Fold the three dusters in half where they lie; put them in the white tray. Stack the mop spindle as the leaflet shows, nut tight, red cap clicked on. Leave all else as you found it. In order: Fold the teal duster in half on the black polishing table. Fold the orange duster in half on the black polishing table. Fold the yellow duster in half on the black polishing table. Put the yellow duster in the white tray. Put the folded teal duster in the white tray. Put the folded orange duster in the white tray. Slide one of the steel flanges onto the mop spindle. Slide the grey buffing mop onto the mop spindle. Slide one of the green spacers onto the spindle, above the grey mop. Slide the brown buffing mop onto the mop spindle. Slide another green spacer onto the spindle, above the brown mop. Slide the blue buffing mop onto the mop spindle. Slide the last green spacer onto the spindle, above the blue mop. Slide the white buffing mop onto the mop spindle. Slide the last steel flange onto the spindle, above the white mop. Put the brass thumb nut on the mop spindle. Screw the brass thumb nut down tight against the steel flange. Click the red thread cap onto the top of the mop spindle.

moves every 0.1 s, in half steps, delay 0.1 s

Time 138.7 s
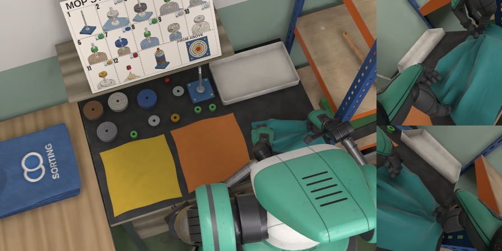C566 R597919426500600500470500595000t511546621i522551626m504558625r487548622l472549609e644874329 L554924416501599510486510402062t515493625i521415625m504415626r488415622l472413609e481878336

L491500518t498493499
L493500519
L493500517
L496500514t500499500
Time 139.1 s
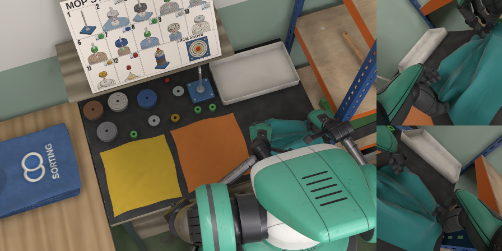C566 R596919426500600499470500595000t511546621i522551626m504558625r487548622l472549609e644874329 L553924420501599510486510402056t514486624i521415625m504415626r488415622l472413609e481877337

L497500512t501503500
L497500510t501504501
Lt501504500
L498502501
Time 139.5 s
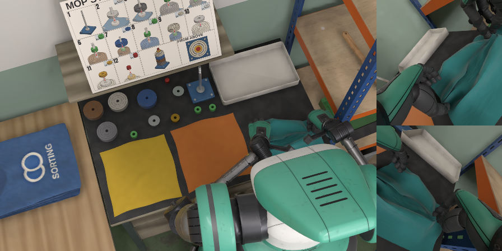C566 R597919426500600500470500595000t511546621i522551626m504558625r487548622l472549609e644874329 L552924422501599510486511402059t515490624i521415625m504415626r488415622l472413609e481877338

Lt500502500
hold
Lt499497500i500503500m500503500r500503500l500504500
L500502500498500499500t499495500i500505500m500505500r500505500l500505500
L502502501494500498500i500505500m500505500l500505500
